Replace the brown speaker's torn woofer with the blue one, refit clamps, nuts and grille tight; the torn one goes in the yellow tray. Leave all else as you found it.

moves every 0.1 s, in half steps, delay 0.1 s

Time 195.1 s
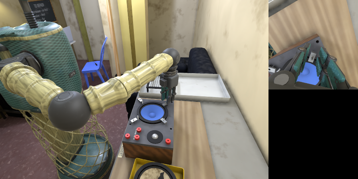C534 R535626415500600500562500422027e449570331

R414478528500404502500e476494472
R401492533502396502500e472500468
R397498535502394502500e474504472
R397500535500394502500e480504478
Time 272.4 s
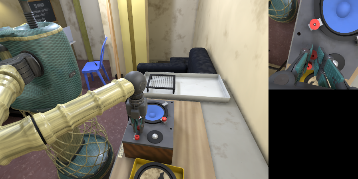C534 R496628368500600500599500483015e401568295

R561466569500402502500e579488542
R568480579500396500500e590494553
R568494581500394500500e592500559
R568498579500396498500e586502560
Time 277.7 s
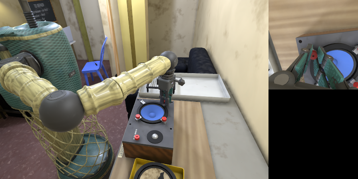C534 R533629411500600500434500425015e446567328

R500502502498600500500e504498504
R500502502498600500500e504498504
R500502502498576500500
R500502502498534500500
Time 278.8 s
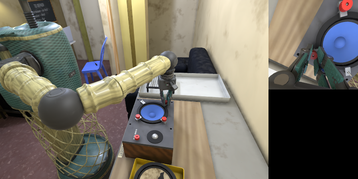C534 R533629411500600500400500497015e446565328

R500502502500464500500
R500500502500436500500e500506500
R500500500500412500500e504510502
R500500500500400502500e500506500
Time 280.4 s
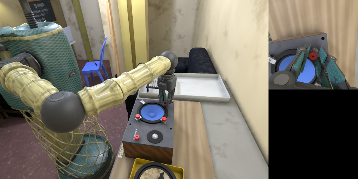C534 R533629411500600500584500446026e446569328

R500498500500400500500e498502498
R500500502500398500500e498504498
R500500502502398502500e500504500
R500502500500400502500e500504500
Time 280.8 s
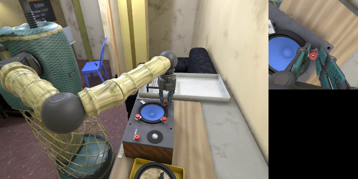C534 R533629411500600500598500518026e446569328

R500500500500400500500e498504498
R500500502500400500500
R498500502502398500500e498502498
R500498500502398500500e498508498
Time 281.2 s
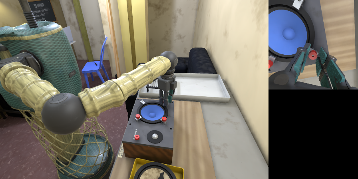C534 R533629411500600500560501580026e446569328

R500500500500402500500
R500500500500434500500e500502500
R500498502500472500500
hold
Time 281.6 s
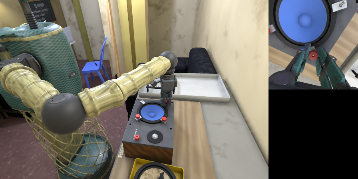C534 R533629411500600500499500600026e446570328

hold
R500500500500500500474
hold
hold
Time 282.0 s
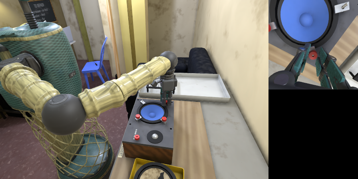C534 R533629411500600500496500600016e446570328

hold
R500500502500504500500
R500500502500534500500
R500500502500572500500e500496500
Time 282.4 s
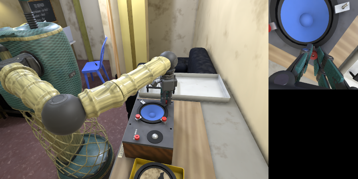C534 R533629411500600500497500600015e446570328

R500500502500594500500e498502498
R500500502500600500500e498502498
R500500502498602500500e502500502
R500500502498602500500e502498502
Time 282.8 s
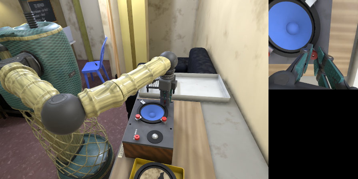C534 R533629411500600500557500582015e446570328

R500500502500602500500e500498500
R500500502500600500500e500496500
R500500502498600500500e502498502
R500500502498600500500
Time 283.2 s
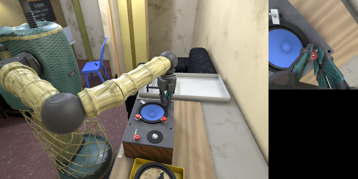C534 R533629411500600500599500512015e446569328

R500500502500602500500e502496502
R500500502500600500500e500500500
R500498502500602500500e500500500
R500498502498600500500e502498502
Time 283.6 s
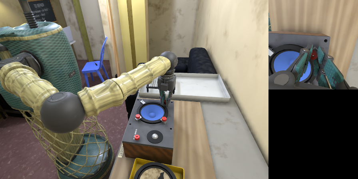C534 R533629411500600500586500448015e446569328

R500500502498602500500
R500500502498602500500e502496502
R500498500498600500500e500500500
R500498500498600500500e502498502
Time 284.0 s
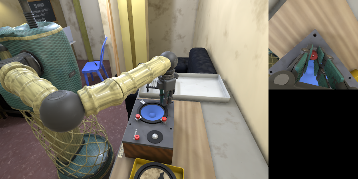C534 R533629411499600500527500404015e446568328

R500498500498602500500
R500498500498602500500e502494502
R500498500498602500500e500500500
R500498500498602500500
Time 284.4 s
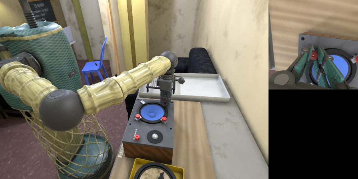C534 R533629411499600500454500411015e446567328

R500498500498602500500e504492504
R500498500498600500500e502498502
R500498500498600500500e504496504
R500498500498602500500e504492504
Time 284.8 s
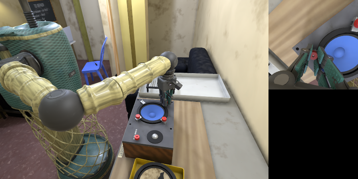C534 R533629411500600501406500467015e446566328

R500498500498582500500
R500498500498542500500
hold
hold
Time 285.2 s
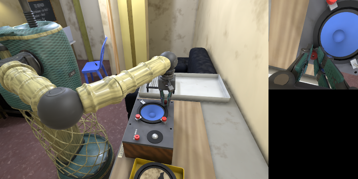C534 R533629411500600501403500522015e446565328

R500498500498484500511e502506502
R500498500498464500500
R500500500498436502500e502504502
R500498502500412502500
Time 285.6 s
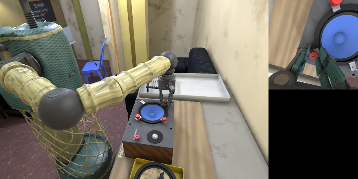C534 R533629411500600500401500511026e446565328

R500500502500402500500e498506498
R500500500500400500500e498508498
R498502500500400502500e498508498
R500498502502400502500e498504498
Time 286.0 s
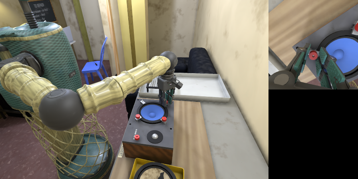C534 R533629411500600499417500444026e446566328

R500500502502398500500e502508500
R500500500500398500500
R500502500500400500500e500504500
R500500502500400500500e500512500
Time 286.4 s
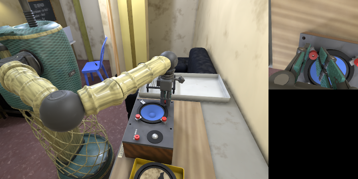C534 R533629411500600500478500402026e446567328

R500498500500398500500
R500496500500400500500e500498500
R500498502500398500500e498506498
R500502502502398502500e498508498
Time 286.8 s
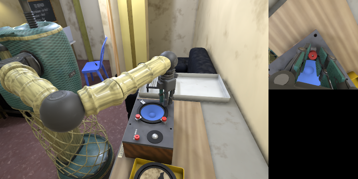C534 R533629411500600500550500414027e446568328

R500500500502400502500e500502500
R500500500500400500500e498504498
R500498502500400498500e498504498
R500498502500400500500e500502500
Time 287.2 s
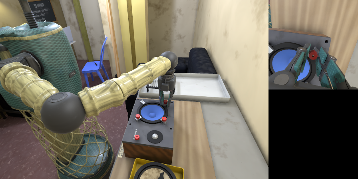C534 R533629411499600500596500472026e446569328

R500500500500400502500e500504500
R500500500500400500500
R498502500502398500500e498502498
R498500502502398500500e498506498
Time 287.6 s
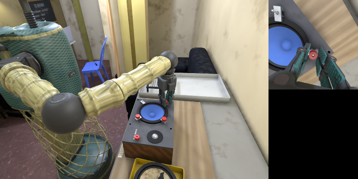C534 R533629411500600500589500545026e446569328

R500500500500400500500e500504500
R502498500500402500500e500502500
R500500502500434502500
R500500502500474500500
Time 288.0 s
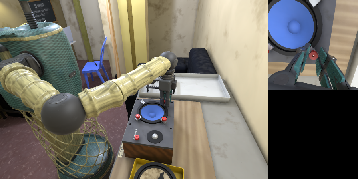C534 R533629411500600500534500594026e446570328

R500500500500494500500
hold
hold
R500500502500500500473
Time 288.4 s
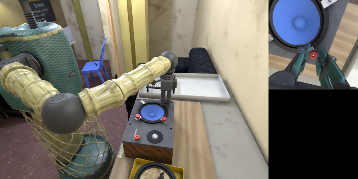C534 R533629411500600500523500597026e446570328

hold
hold
hold
R500500500500504500500
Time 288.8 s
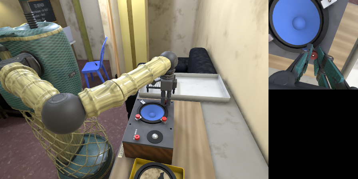C534 R533629411499600500523500597016e446570328

R500500500500536500500e498502498
R500500500500576500500e498500498
R500500500498596500500e500500500
R500500500498600500500e500500500
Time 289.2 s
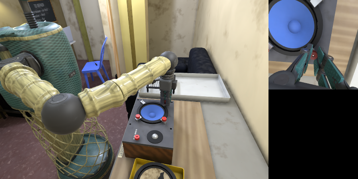C534 R533629411499600500549500587015e446570328

R500500500498602500500e502498502
R500500500498602500500e502496502
R500500502498600500500e502496502
R500500502498602500500e504494504
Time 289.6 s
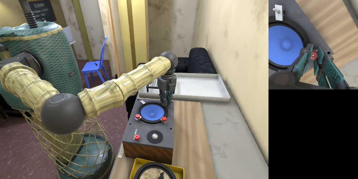C534 R533629411500600501595500530015e446570328

R500500502498602500500e504496504
R500500500498600500500e502496502
R500500500498600500500e502496502
R500500500498600500500e502496502
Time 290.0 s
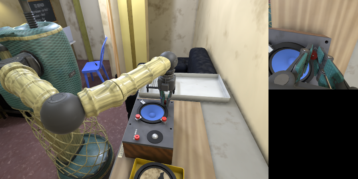C534 R533629411500600500590500457015e446569328

R500500500498602500500e502498502
R500500500498602500500
R500500500498600500500e504494504
R500500500498600500500e502498502
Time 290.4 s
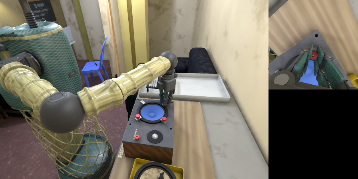C534 R533629411500600501536500407015e446568328

R500500500498600500500e502498502
R500500500498602500500e504494504
R500500500498602500500e504494504
R500500500498602500500e504496504
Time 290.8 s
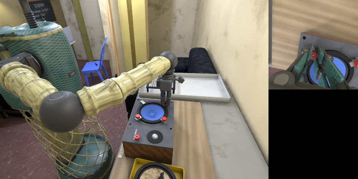C534 R533629411500600501463501407015e446568328

R500500500498600502500
R500500500498602502500e504494504
R500500500498602500500
R500500500498602500500e504494504
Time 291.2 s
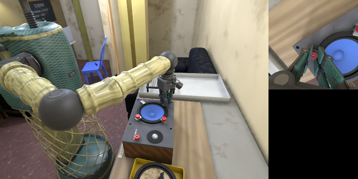C534 R533629411500600500406500467015e446566328

R500500500498600500500e504498504
R500500500498600500500e504496504
R500500500498578500500
R500500500498538500500
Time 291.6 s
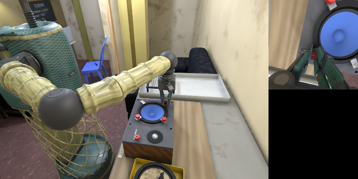C534 R533629411500600500405500532015e446565328

hold
hold
R500500500498484500511e502506502
R500500500500464500500
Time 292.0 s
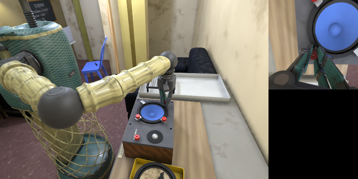C534 R533629411500600500412500547015e446565328

R500500500500436500500e500502500
R500498500500412500500e500502500
R500500502500402500500e500506500
R500500502500400500500e500506500
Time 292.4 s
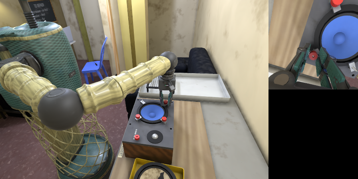C534 R533629411500600500400500504027e446566328

R500498500500398500500e504506502
R500498500500398502500e500502500
R500500502500400500500e500504500
R498502502500400500500e498508498
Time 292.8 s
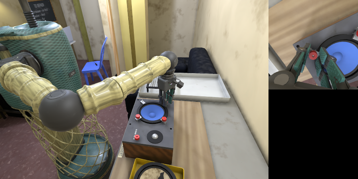C534 R533629411500600500424500435026e446566328

R500496500500398500500e498502498
R500500500500400502500e500502500
R500502502500398502500e500504500
R500500502500400500500e498504498
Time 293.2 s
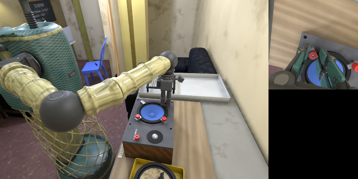C534 R533629411500600500489500401026e446568328

R500500502500400500500e498506498
R500498500500400500500e498504498
R500500500500400500500e498502498
R500500500500398500500e498502498
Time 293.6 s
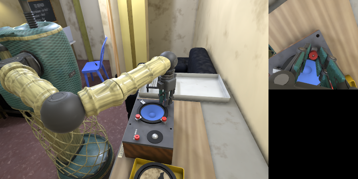C534 R533629411500600500560500420026e446569328

R500498502502398500500e498504498
R500498502502398502500e500504500
R500500500500400502500e502502502
R500500500500398500500e500500500
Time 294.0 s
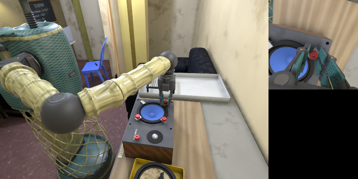C534 R533629411500600500599500483026e446569328

R500500502500398500500e500502500
R500498500500400500500e498504498
R500500500500400500500e498504498
R500502502500402500500e500502500
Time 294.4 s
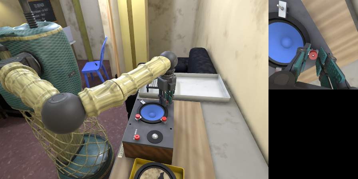C534 R533629411500600500578500563026e446570328

R498502502500432500500
hold
R500498500500496500500
hold
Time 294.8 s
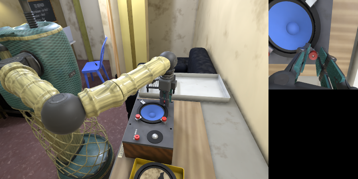C534 R533630411500600499548500588026e446570328

R500500500500500500473
hold
hold
hold
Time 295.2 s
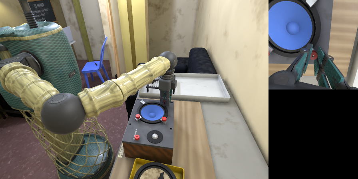C534 R533629411500600500547500588016e446570328

R500498500500504502500
R500498502500534500500e500504500
R500498502500574500500
R500498500500596500500e500498500
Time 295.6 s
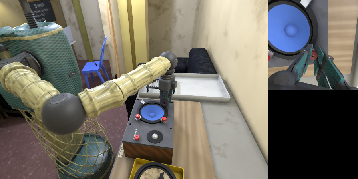C534 R533630411500600500569500572015e446570328

R500498500500600500500e498502498
R500498500500600500500e500498500
R500498500498602500500e502496502
R500498502498602500500
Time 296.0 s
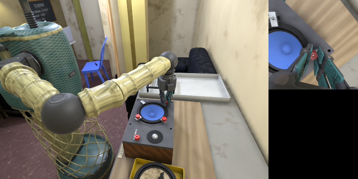C534 R533630411500600500599500515015e446569328

R500498502498602500500e502496502
R500498500498600500500e502500502
R500498500498600500500e502498502
R500498500498602500500e502496502
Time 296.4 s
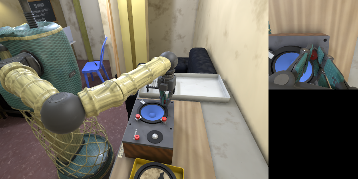C534 R533630411499600500582501443015e446569328

R500498500498600500500
R500498500498602500500e502496502
R500498500498602500500
R500498500498600500500e502498502
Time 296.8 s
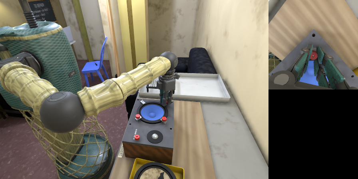C534 R533630411500600501511501401015e446568328

R500498500498600500500
R500498500498602500500e504494504
R500498500498600500500e504494504
R500498500498600500500e502498502
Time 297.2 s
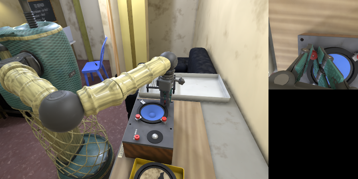C534 R533630411500600501448501415015e446567328

R500498500498602502500
R500498500498602502500e506492506
R500498500498602502500e504498504
R500498500498600500500
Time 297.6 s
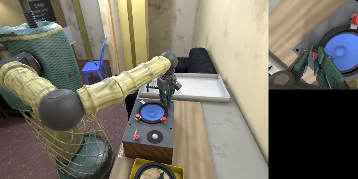C534 R533630411500600500404500474015e446566328

R500498500498600500500e504492504
R500498500498570500500
R500498500498530500500
R500498500500508500500
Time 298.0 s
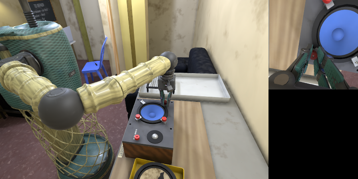C534 R533630411500600500404500530015e446565328

hold
R500498500500502500511
hold
hold
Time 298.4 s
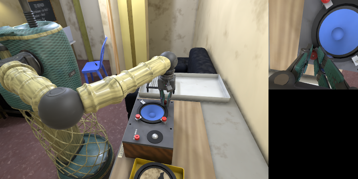C534 R533629411500600500405500531022e446565328

hold
hold
R500484502
R498462500500498500500e498486500
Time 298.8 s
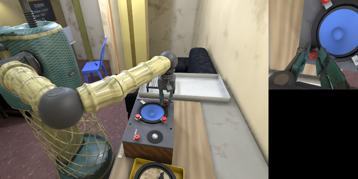C534 R533629411500600500405500531027e446565328

R487458485500470500503e487486487
R473470464500434500500e472492470
R464482449500410500500e457498455
R458494445502402502500e453506452
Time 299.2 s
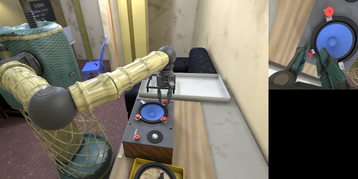C534 R529622406500600500400500499030e443562325

R456500445500402502500e453508454
R456500443500400502500e447506452
R458500445500400502500e447510454
R458500445500402502500e449508458
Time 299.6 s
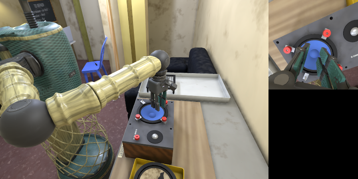C534 R520621394500600500427500432030e432563314

R458500445500404500500e445506458
R460498445502406500500e447506462
R460498447500404502500e446504464
R460500447500404502500e446506466
